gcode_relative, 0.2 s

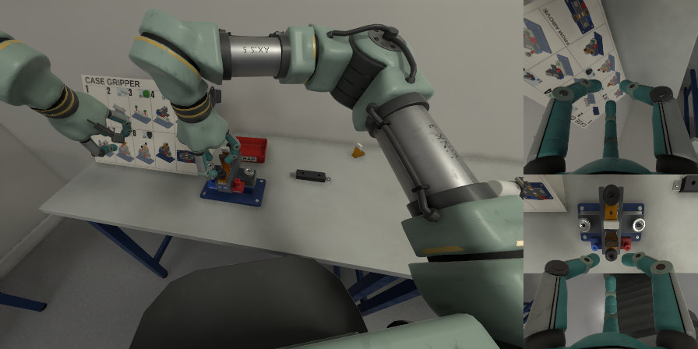R 445 46 192, 21 -7 -98, -74 -66 -11, 38, tips 0 -27 147, 23 13 146, -23 13 147. L 546 295 219, 55 7 -83, -84 11 -54, 32, tips 0 24 147, 21 -12 147, -21 -12 147. Base. Camera 105 -10 495, 68 -10 -72, -15 -99 0

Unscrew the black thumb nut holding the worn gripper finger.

T1 G91 G1 X3.3 Y-0.9 Z-14.7 A0.0 B0.5 C0.0 S38.1
T2 G91 G1 X0.0 Y0.0 Z0.0 A0.0 B0.0 C0.0 S31.9
